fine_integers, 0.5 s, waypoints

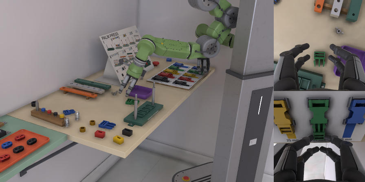R 374 -112 27, -12 -9 -99, 57 -82 1, 26, tips 18 -21 147, 18 21 147, -18 8 143, -18 -8 143. L 193 521 67, 25 29 -93, 76 -65 0, 55, tips 18 36 147, 18 -35 147, -18 -35 147, -18 35 147. Base. Camera -1137 1196 657, 81 -45 -37, -47 -88 4
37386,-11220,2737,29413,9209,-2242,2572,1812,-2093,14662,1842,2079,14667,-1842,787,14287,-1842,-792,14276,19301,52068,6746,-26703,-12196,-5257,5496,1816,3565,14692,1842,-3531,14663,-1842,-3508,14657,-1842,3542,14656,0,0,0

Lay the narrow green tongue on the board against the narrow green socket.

38776,-10281,2772,29423,9208,-2284,2669,1794,-2210,14655,1842,2210,14644,-1842,867,14325,-1842,-929,14305,19354,52159,6753,-26704,-12195,-5238,5533,1816,3582,14695,1842,-3554,14667,-1842,-3533,14660,-1842,3567,14659,3,3,-2
